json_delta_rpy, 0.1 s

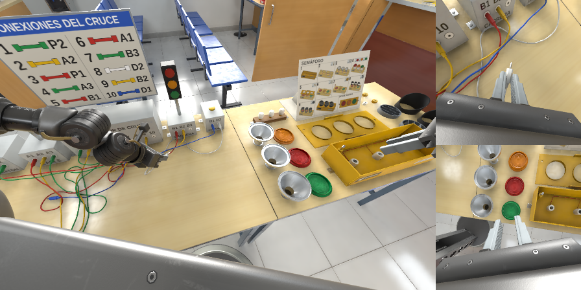R 441 -374 297, 30 30 -91, 71 -71 0, 26. L 447 282 91, 50 -23 -83, -40 -91 1, 12. Base. Camera 125 12 615, 62 10 -78, 16 -99 0

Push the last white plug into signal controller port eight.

{"left": {"position": {"x": 5.2, "y": 23.0, "z": 0.0}, "rotation": {"roll": 0.1, "pitch": -0.2, "yaw": 8.7}, "grip": 0.00}}
